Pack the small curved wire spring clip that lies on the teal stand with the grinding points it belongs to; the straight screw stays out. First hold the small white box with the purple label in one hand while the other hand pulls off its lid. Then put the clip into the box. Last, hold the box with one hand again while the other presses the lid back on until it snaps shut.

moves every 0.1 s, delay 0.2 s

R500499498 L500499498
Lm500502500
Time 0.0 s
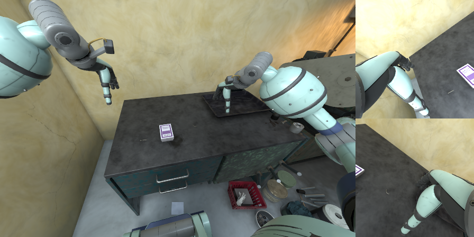C539 R550573366500600500481500598096t515488623i521606624m504606625r487607622e614563297 L440550348500600500520500402096t515512623i521394624m504394625r487393622e382531277

Li498500500m500519499r500511501
Li496500500m500544485r500542494
Li495500500m501555462r502564467
Lm502542456r503552448
Li498500500m502519468r503525455
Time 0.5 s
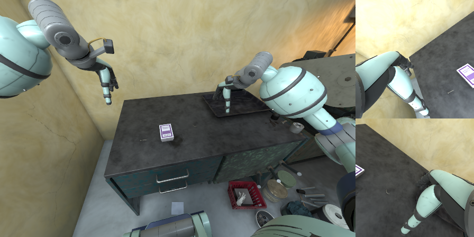C539 R550573366500600500481500598096t515488623i521606624m504606625r487607622e614563297 L440550348500600500520500402086t515512623i518395624m504427618r487422620e382531277

Lm501505487r501503475
Lm501501494r500500492
Lm500500495r500499496
hold
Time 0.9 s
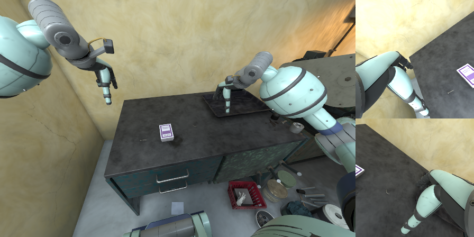C539 R550573366500600500481500598096t515488623i521606624m504606625r487607622e614563297 L440550348500600500520500402071t515512623i516395624m506457579r490460569e382531277

Ri501500500r500489501
Ri502500500m501500500r500458494
Rm502500500r502436467
Rm502500500r503448447
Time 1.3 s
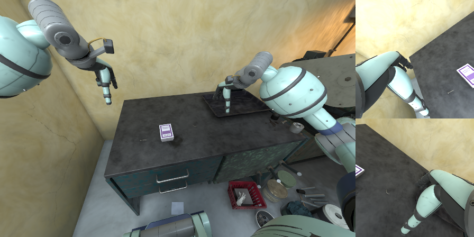C539 R550573366500600500481500598096t515488623i522605624m504606625r487600622e614563297 L440550348500600500520500402072t515512623i516395624m506457574r490460566e382531277

Ri501500500r502477457
Rr501496478
Rr500499493
Ri500498501r500500495
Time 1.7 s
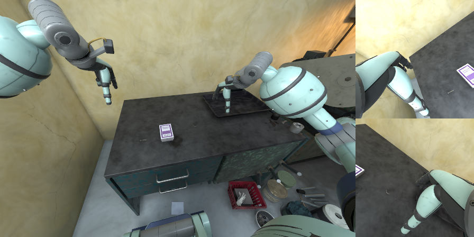C539 R550573366500600500481500598096t515488623i523606624m506606625r490540575e614563297 L440550348500600500520500402072t515512623i516395624m506457574r490460566e382531277

R499500499500499500500t500504501i500493501m500496500r500501496 L502501498501501501500t500496501i500503501
R496501499500497500500t500505501m500495500 L503504496502503503500t500495501i500504501
R491503499500494500500t500504501m500495500 L506508494503505505500t500496501i500504501
R487505498500492500500t500504501m500495500 L508512492504508507500t500495501i500505501
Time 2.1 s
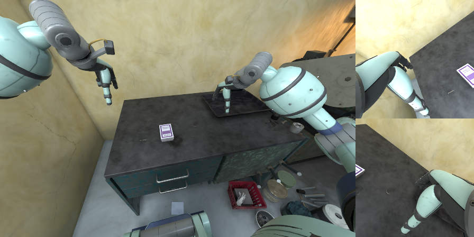C539 R549573366500600500480500598096t515490624i524600626m506604625r490540566e614563297 L440551348498600501519501402069t515510624i516396624m506457574r490460566e382531277

R483507498500489500500t500507501i500498500m500498500 L510515490506510509500t500495501i500505501
R480508498500487500500t500502500i501500500 L512517488507511510500t500490502i500510502m500500498r500500498
R478508499500485501500t500502500i500499500m500499500 L512519488507512511500t500499500i499500500m500500501r499500500
R477509499500485501500t500498499i500501500 L512519488507513511500t500496501i500504501m500500499r500500499
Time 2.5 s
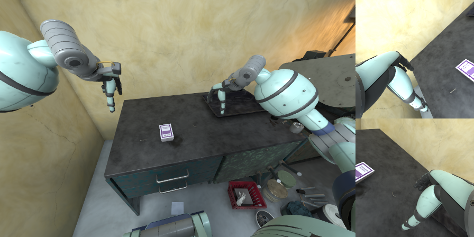C539 R543576366501600500466500594087t515497625i524597625m506599625r490540566e612564298 L443556345487599509506510401059t515504625i516403626m506457574r490460566e381533277

R477509498500485500500t500499500 L512520488507513511500t500504499i500497499m500500501r500500501
R477509498501485500500 L513520487507512511500t500499500i500501500
R477509499501485501500 L512519487508512511500t500494501i500506501m500500498r500500498
R477509499500485501500 L512519488507512511500t500488501i500512501m500500497r500500497
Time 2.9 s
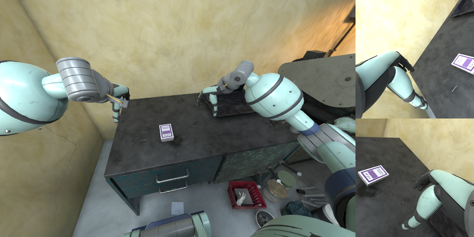C539 R533580366501600500446500584088t515495624i524598625m506599625r490540566e608567301 L448565341474594523485520403056t515502625i515405626m506457574r490460565e380537276

R477509499500485500500 L512519488507512511500t500503499i500496499m500500501r500500501e500509500
R477508499500485500500 L512520488507513511500t500504499i500495499m500500502r500500502
R477509498500485500500 L512520487507513511500t500509498i500490498
R477509498500485500500 L512521487507512511500
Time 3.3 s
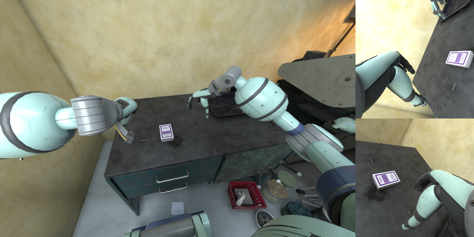C539 R524584366500600500431500572088t515495625i524598625m506599625r490540566e602570304 L452572337466586537467525409045t515494626i515412627m506457572r490460564e380541276

R477508498500485500500 L512520488507512511500
R477508499500485500500 L511520488507512511500
R477509499500485501500 L511520488507512511500
R477509499500485501500 L511520488508513511500
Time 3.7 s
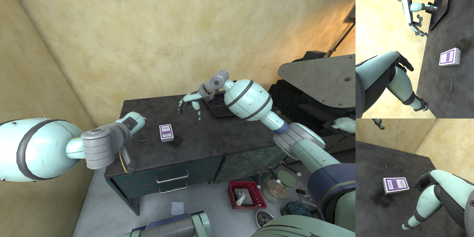C539 R513589366501600500415501552088t515495625i524598625m506598625r490540566e595572308 L457582333460574554444527422058t515503624i515403625m506456574r490460566e381547276

R477509498501485500500 L511520488508513511500e499511498
R477508498501485500500 L510520488507512511500e500509499
R478509498500485500500 L510520488507512511500e502510499
R478509499500485500500 L510520489507512511500
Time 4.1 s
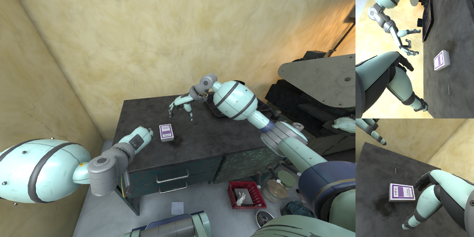C539 R503593366500600500405500531088t515495625i524598625m506598625r490540566e587574311 L462590328461560570426525438059t515503624i515403625m506456574r490460566e381552276

R479511498500485500500 L510522492507512511500
R480511497500486500500 L510523495507513511500
R482513497500486500500 L509525498507513511500
R483514497500485501500 L508526502508512512500e503506501
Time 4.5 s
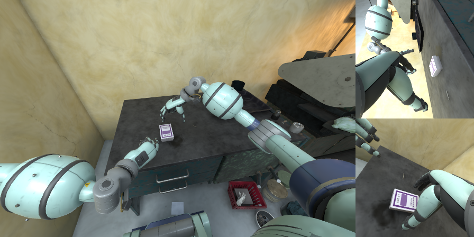C539 R493598366501600500400501509088t515495625i524598625m506598625r490540566e577574315 L466599325466546582413517454059t515503624i515403625m506456574r490460566e382557276

R486513497500487501500 L507526506507511511500e505503504
R489512497500489500500 L506524508506511509500e504502503
R492510497501491500500 L505520507505509507500
R494507497501494500500 L504514505503506506500
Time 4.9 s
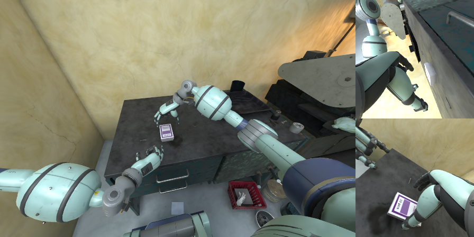C539 R487603365500600499400500490088t515495625i524598625m506598625r490540566e568575316 L469608327474533591405507470059t515503624i515403625m506456574r490460566e384561276

R497504497500496500500 L502508503502503503500
L501503501501502501500
hold
hold
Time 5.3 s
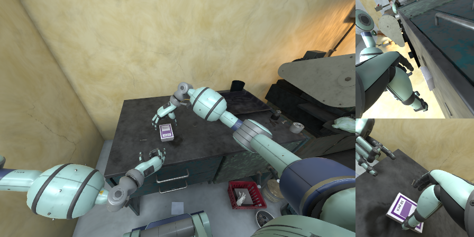C539 R484607365500600500402500480088t515495625i524598625m506598625r490540566e564575317 L471615330480525595402500480059t515503624i515403625m506456574r490460566e385562276

hold
hold
hold
R501498497 L501498498
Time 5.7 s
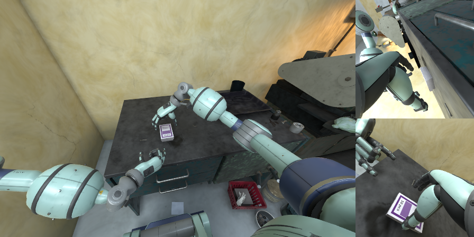C539 R484607365500600500402500480088t515495625i524598625m506598625r490540566e564575317 L471615330481525595402500480059t515503624i515403625m506456574r490460566e384562276

hold
hold
hold
R500506498
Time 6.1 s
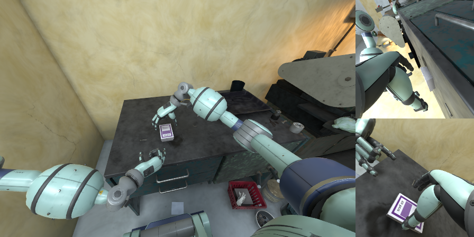C539 R484606365500600500402500480088t515495625i524598625m506598625r490540566e565575317 L471615330481526595402500480059t515503624i515403625m506456574r490460566e384562276

R500513498
R500521498
R500524498
R500522498500501500500
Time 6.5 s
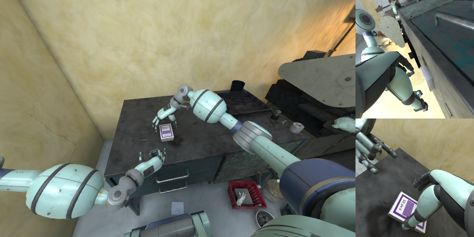C539 R484610364500600500402500480088t515495625i524598625m506598625r490540566e564577316 L471615330481526595402500480059t515503624i515403625m506456574r490460566e384562276

R501515498
R500510498
R500508498
R500504498
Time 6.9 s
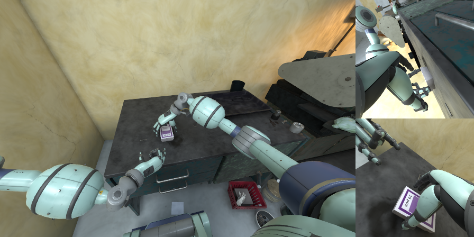C539 R484619364500600499402500481088t515495625i524598625m506598625r490540566e564581314 L471615330481526595402500480059t515503624i515403625m506456574r490460566e384562276

hold
hold
Rt500501500i500498500m500498500
Rt500504500i500495500m500495500
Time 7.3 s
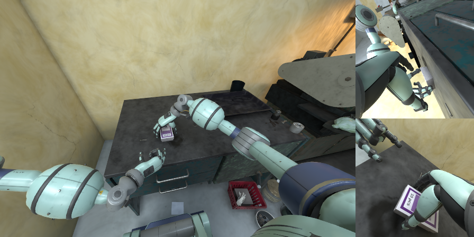C539 R484621364500600499402500481088t515495625i524598625m506598625r490540566e564582313 L471615330481526595402500480059t515503624i515403625m506456574r490460566e384562276

Rt500508500i500492500m500492500
Rt500510500i500490500m500490500
Rt500510500i500490500m500489500
Rt500510500i500489500m500489500
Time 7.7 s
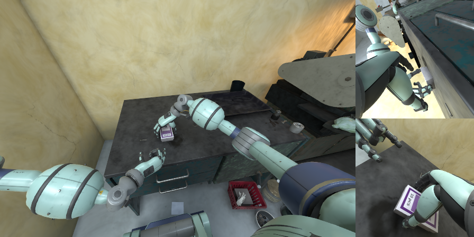C539 R484621364500600499402500481076t515501625i524592625m506592625r490540566e564582314 L471615330481526595402500480059t515503624i515403625m506456574r490460566e384562276

Rt500499500i499500500m501500500
Rt500505500i500499500m500500499r500500499
Rt500510500i500498500m500499499r500500497
Rm500497500
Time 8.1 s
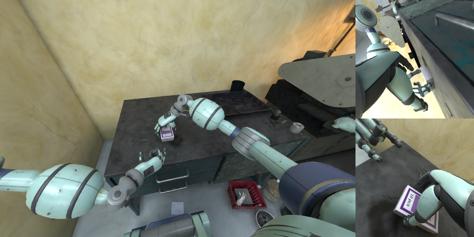C539 R484621364500600500402500481068t515503625i524586626m506586626r490540566e564582313 L471615330481526595402500480059t515503624i515403625m506456574r490460566e384562276

R500499498i500495500m500495500r500500497 L501499499
R498498495501500500500r500500497 L504501503
R495499492 L508503508
R493499488t501509500r500500497 L513505513
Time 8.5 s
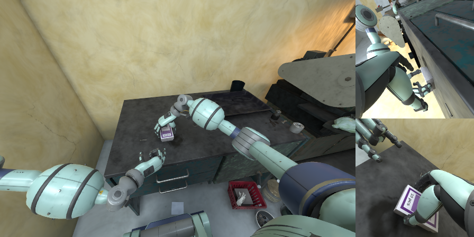C539 R484621364500600499402500481066t515506625i524587625m506587625r490540563e564582313 L471615330481526595402500480059t515503624i515403625m506456574r490460566e384562276

R491500486 L516507517e519503515
R491500487i499495500r500501497 L518508519500499500500e522503517
R493500490 L518507519
R497500494 L514506515
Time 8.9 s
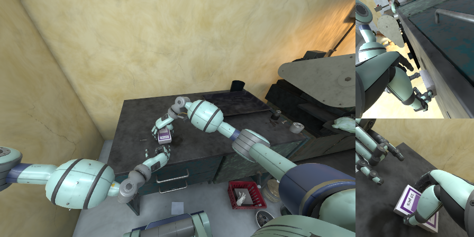C539 R481621360500600500402500481066t515505625i524586625m506586625r490540559e564583313 L477618336481525595402500480059t515503624i515403625m506456574r490460566e390564281

Rr500501498 L509504510
L505502504
hold
hold
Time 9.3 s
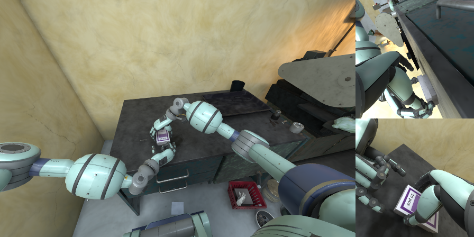C539 R479621358500600500402500481066t515505624i523586625m506586625r490542557e564584312 L482620342480525595402500479059t515503624i515403625m506456574r490460566e397566285

hold
hold
L499502505
L498505512500501500500
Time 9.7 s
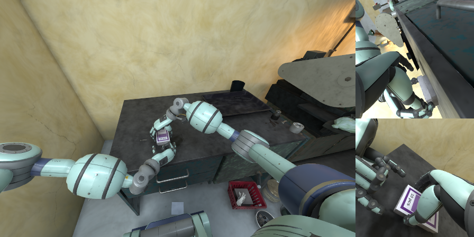C539 R479621358500600500402500481066t515505624i523586625m506586625r490542556e564584312 L482620343480526595402500479059t515503624i515403625m506456574r490460566e397566285

R500500498 L497508518
L496510520499501500500e505500503
L496509516e505500503
L497507511e505503502
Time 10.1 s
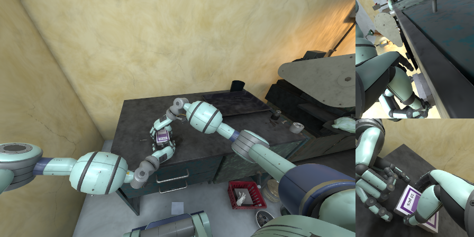C539 R479621358500600500402500481066t515505624i523586625m506586625r490542556e564584312 L481623349481526595402500480059t515503624i515403625m506456574r490460566e397566285

L499507505e504505501
L500505502e504505501
L500502500e503503501
Le503502501
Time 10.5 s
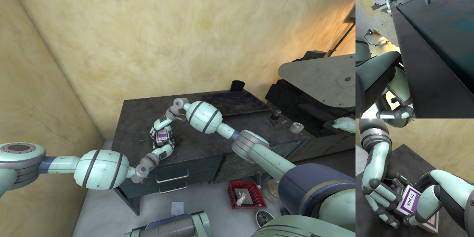C539 R479621358500600500402500481066t515505624i523586625m506586625r490542556e564584312 L480627353481526595402500481059t515503624i515403625m506456574r490460566e399567286

L500500499
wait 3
Lt501495500i500505500
Lt501492500i500508500
Lt501489500i500511500
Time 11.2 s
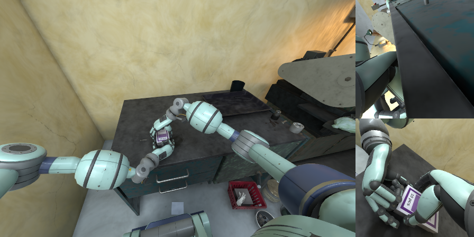C539 R479621358500600500402500481066t515505624i523586625m506586625r490542556e564584312 L480627353481526595402500481059t514503624i515402625m506456574r490460566e399567286

Lt500488500i500511500
Lt500487500i500512500
Lt501495501i501505501
Lt502485500i502514500m500500498r500500498
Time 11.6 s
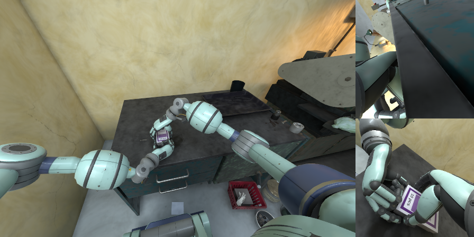C539 R479621358500600500402500481066t515505624i523586625m506586625r490542556e564584312 L480627353481526595402500481044t514494624i515413625m506456574r490460566e399567286

Lt503474497i503524497m500500497r500500497
Lt503470495i503528495m500500497
Lt503469495i503529495m500500497r500500497
Li502529494m500500497r500500497
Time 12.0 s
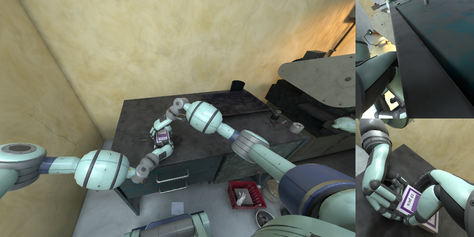C539 R479621358500600500402500481066t515505624i523586625m506586625r490542556e564584312 L480627353481526595402500481039t514491624i515418626m506456572r490459563e399567286

Lm500500497
Li503529494m500500497r500500497
hold
Lm500500497r500499497
hold
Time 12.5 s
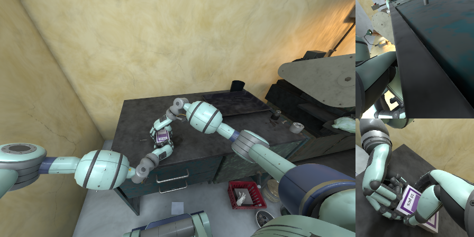C539 R479621358500600500402500481066t515505624i523586625m506586625r490542556e564584312 L480627353481526595402500481038t514490624i514418625m506456568r490459560e399567286

Lm500500497r500499498
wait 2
Rt501517499i500492500m499493499r500501501 Lm500499499r500499499
Rt501527497i500487499m499488498
R501498499t502531496i500486499m500486497
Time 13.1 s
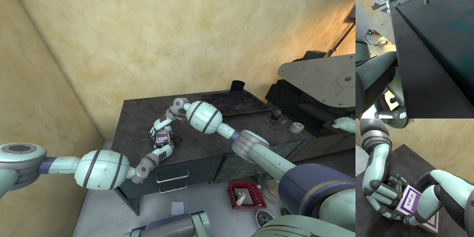C539 R479621358500600500402500481066t515505624i523586625m506586625r490542556e564584312 L480627353481526595402500481038t514491624i515418625m506456563r490458556e399567286

R500496499t502532496i499484499m500485498r500500499
R500494499
R500494498
R500493499
R500492499
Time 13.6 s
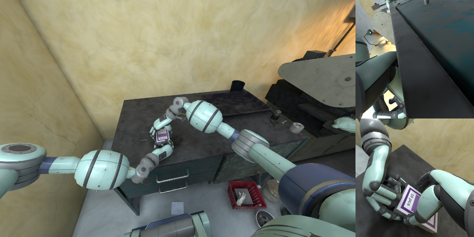C539 R479620358500600500402500480064t515506624i524585625m506585625r490543556e564584312 L480627353481526595402500481039t514491625i515418625m506455563r490457556e399567286

R500489499
R501486499e495490506
R501485499
R501486498
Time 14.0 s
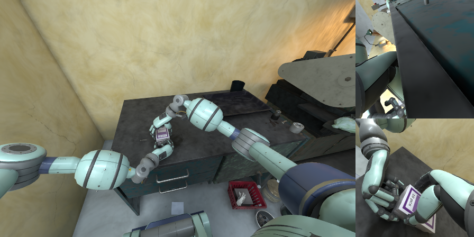C539 R479616358500600500402500481064t515506625i524585625m506585625r490543556e564582313 L480627353481526595402500481039t514490625i515418625m506455563r490457556e399567286

R500491498
hold
hold
hold
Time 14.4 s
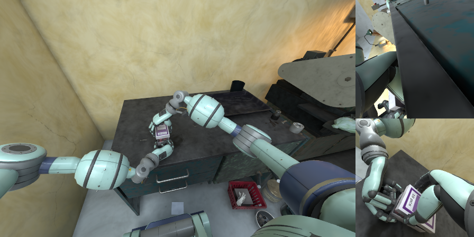C539 R479612358500600500402500481064t515506625i524585625m506585625r490543556e565580315 L480627353481526595402500481039t514490625i515418625m506455563r490457556e399567286

R507499503
R515499509
R525499516
R533499522
R539500527
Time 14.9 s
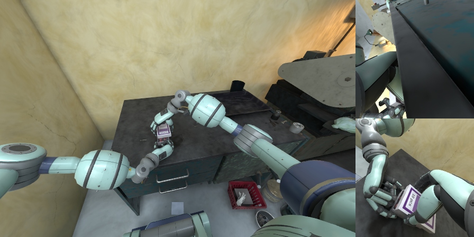C539 R482612360500600500402500481064t515506625i524585625m506585625r490543556e566579315 L480627353481526595402500481039t514490625i515418625m506455563r490457556e399567286

R541503527
R534513522
R525523515
R513524506
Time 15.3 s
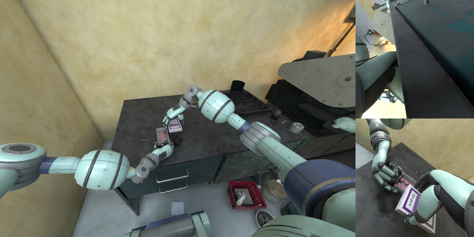C539 R498613371500600500402500480064t515506625i524585625m506585625r490543556e571577315 L480627353481526595402500481039t514490625i515418625m506455563r490457556e399567286

R504519501
R500513499
R500509498
R500504498
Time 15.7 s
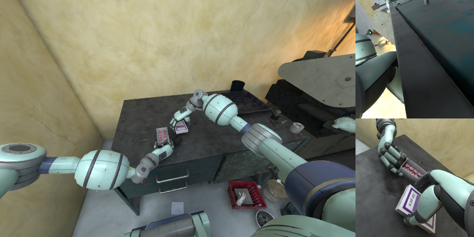C539 R504622375500600500402500480064t515506625i524585625m506585625r490543556e572578314 L480627353481526595402500481039t514490625i515418625m506455563r490457556e399567286

hold
hold
Rt501516499i499492499m500493499
Rt499500500i500500501m500499500
Rt500499500i500501500m500501500
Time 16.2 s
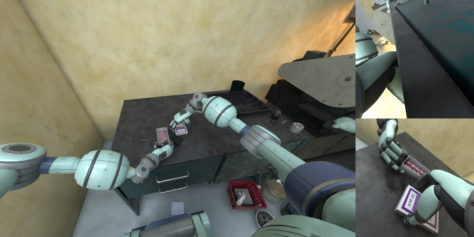C539 R504625375500600501402500480064t515506625i524585626m506585625r490543556e571579314 L480627353481526595402500481039t514490625i515418625m506455563r490457556e399567286

Ri500501500
Rt501500500m500501500
Ri500501500m500501500
Rt500496500i500505500m500505500
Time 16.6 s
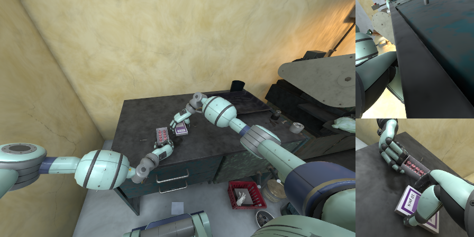C539 R504625375500600500402500480068t515503624i524586626m506586625r490543556e571579314 L480627353481526595402500481039t514490625i515418625m506455563r490457556e399567286

Rt500492500i500509500m500509500r500498505
Rr500499505
Rt500497500r500499505
Rt500501500r500499505
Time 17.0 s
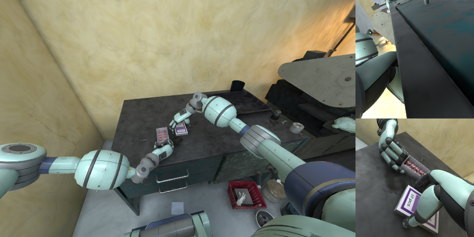C539 R504625375500600500402500480081t515498624i524593626m506593625r490542558e571579314 L480627353481526595402500481039t514490625i515418625m506455563r490457556e399567286

Rr500499505
hold
Rm501501500
R501496498r500500501
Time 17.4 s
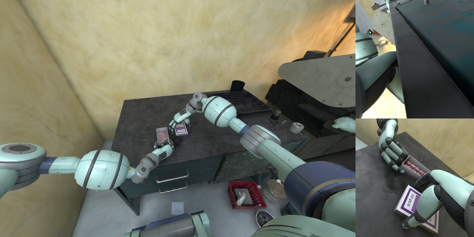C539 R504625375500600500402500480084t516497624i524596626m506596625r490540564e571579314 L480627353481526595402500481039t514490625i515418625m506455563r490457556e399567286

R501492498
R500487499
R500482499
R500481498
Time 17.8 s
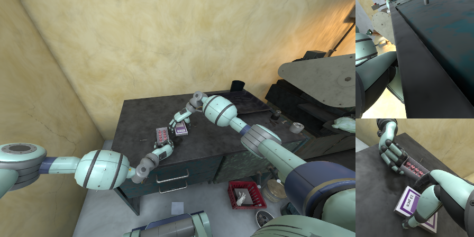C539 R504623375500600500402500480084t516497624i524596626m507597625r490540566e571579314 L480627353481526595402500481039t514490625i515418625m506455563r490457556e399567286

R500484498
R500489498
hold
hold
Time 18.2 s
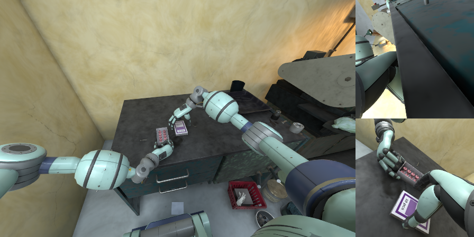C539 R504616375500600500402500480084t516497624i524596626m507597625r490540566e572577315 L480627353481526595402500481039t514490625i515418625m506455563r490457556e399567286

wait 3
Rt500499500i499502500m499494500
Rt499496500i496505500m498475493
Rt499493499i493508499m499454473 Lt504470494
Rt500492499i493507498m500456457
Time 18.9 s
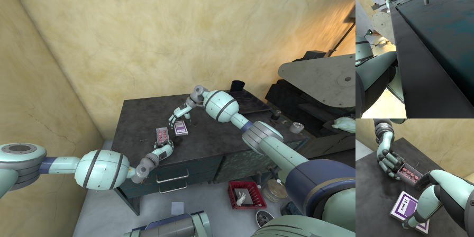C539 R504615375500600500402500480084t516497624i524596626m507596625r490540566e572576315 L480627353481526595402500481039t514490625i515418625m506455563r490457556e399567286

Rm502474459
hold
hold
Rm500499497
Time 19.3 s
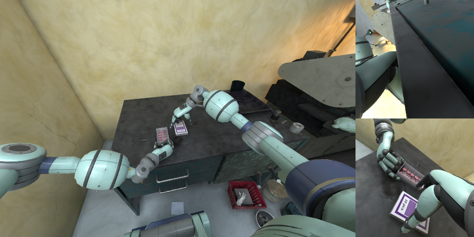C539 R504616375500600500402500480071t515489623i516605624m506545584r490540566e572576315 L480627353481526595402500481038t514490624i515418625m506455563r490457556e399567286

hold
Rt500505502i500493502
R501498499500502500500t500509501i500490501
R503498500500505500500t500512501i500488501
R505498500500509500500t500511500i499489497
